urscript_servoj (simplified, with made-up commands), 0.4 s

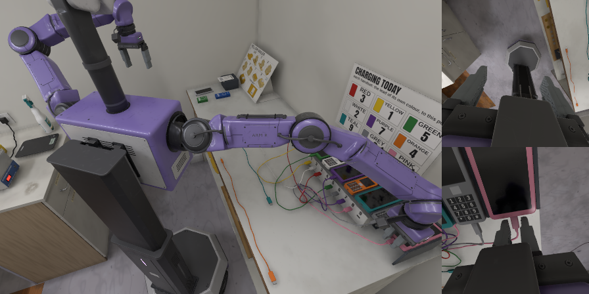R joints 140 74 -73 45 47 -72 -25, 76 -839 117, 0 0 -100, -80 -59 0, 20. L joints 156 43 60 107 97 120 -167, 388 172 488, 0 0 -100, 0 -100 0, 94. Torso joints 833. Base. Camera -364 -493 828, 68 30 -67, 33 -94 -9
right: servoj([2.4448, 1.2948, -1.2778, 0.7780, 0.8243, -1.2610, -0.4397])
right: rq_move(200)
left: servoj([2.7217, 0.7544, 1.0421, 1.8628, 1.6863, 2.0994, -2.9188])
left: rq_move(0)
set_torso([0.833])
set_base([0.000, 0.000, 0.0000])

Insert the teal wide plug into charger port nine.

right: servoj([2.5233, 0.9826, -1.4473, 1.3174, 0.9577, -1.0717, -0.5826])
right: rq_move(173)
left: servoj([2.7208, 0.7535, 1.0420, 1.8619, 1.6864, 2.0989, -2.9188])
